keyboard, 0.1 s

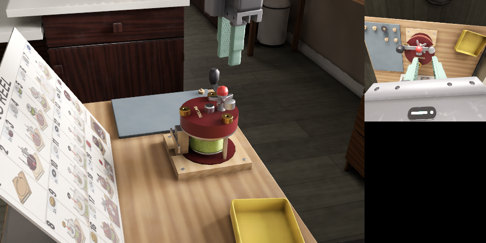R 87 281 679, 0 100 0, 40 0 -92, 29. Camera 515, 0 53 85, 100 -1 0

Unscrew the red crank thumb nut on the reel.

> a1 f7 w2
